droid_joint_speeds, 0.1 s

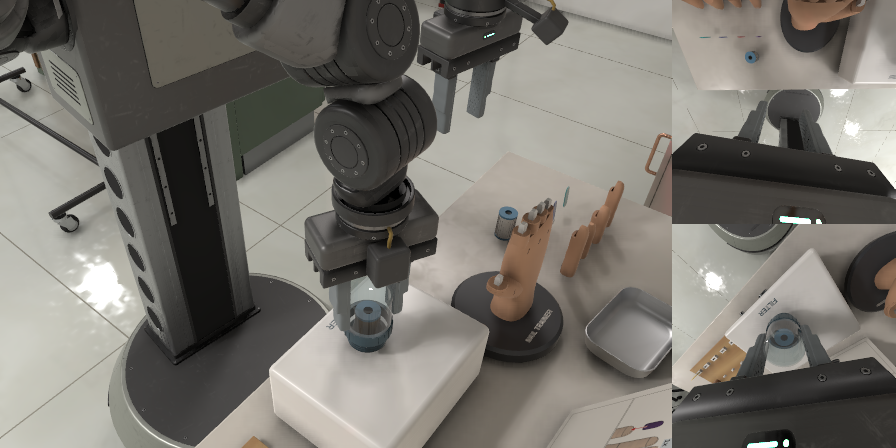R joints 124 6 -131 107 -46 23 -153, 494 -93 897, 0 0 -100, 33 94 0, 46. L joints 125 23 -104 128 -70 26 11, 400 144 979, -1 0 -100, -9 -100 0, 46. Torso joints 630. Camera 782 -390 1375, -56 50 -66, 67 75 -1

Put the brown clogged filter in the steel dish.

[0.22, 0.08, 0.08, -0.01, -0.08, 0.25, -0.02, 0.67, 0.03, -0.38, 0.08, -0.49, -0.05, 0.19, -0.08, 0.58, 0.000]
